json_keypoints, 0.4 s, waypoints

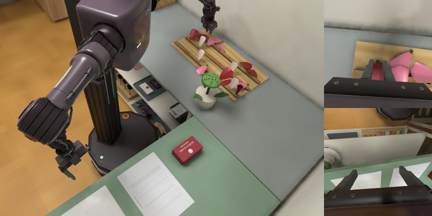R 69 -449 831, 42 0 -91, 42 89 19, 110. L 321 754 808, 14 35 -92, 87 -49 -5, 23. Base. Camera 445 -725 1822, -15 57 -81, 93 36 8
{"right": {"points": [18.4, -449.1, 939.6, 41.3, -507.1, 818.2, 96.2, -391.9, 843.1]}, "left": {"points": [303.9, 712.1, 918.6, 339.8, 743.8, 806.5, 302.4, 764.8, 808.7]}, "base": [0.0, 0.0, 0.000]}

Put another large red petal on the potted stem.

{"right": {"points": [18.7, -449.2, 939.5, 41.6, -507.3, 818.1, 96.5, -392.1, 843.0]}, "left": {"points": [306.3, 720.4, 887.2, 341.5, 752.0, 774.9, 304.0, 772.7, 777.1]}}
